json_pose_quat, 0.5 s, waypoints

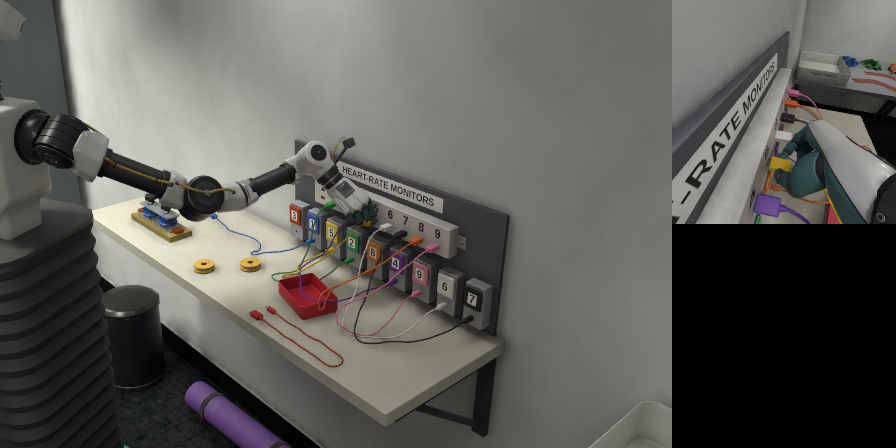R 454 -756 1065, 44 -24 -86, -54 -84 -4, 4, tips 12 35 123, 15 62 125, 6 45 62, -11 43 56, -22 42 51. Base. Camera -1206 -1324 1829, 85 34 -41, 37 -93 1
{"arm": {"position": [0.454, -0.756, 1.065], "rotation": [0.052, 0.925, -0.275, 0.256], "gripper": 0.004, "thumb": [0.012, 0.035, 0.123], "index": [0.015, 0.062, 0.125], "middle": [0.006, 0.045, 0.062], "ring": [-0.011, 0.043, 0.056], "little": [-0.022, 0.042, 0.051]}, "base": [0.000, 0.000, 0.000]}

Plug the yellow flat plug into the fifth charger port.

{"arm": {"position": [0.453, -0.756, 1.065], "rotation": [0.055, 0.935, -0.232, 0.263], "gripper": 0.000, "thumb": [0.022, 0.062, 0.111], "index": [0.021, 0.033, 0.111], "middle": [0.006, 0.045, 0.063], "little": [-0.022, 0.042, 0.050]}}
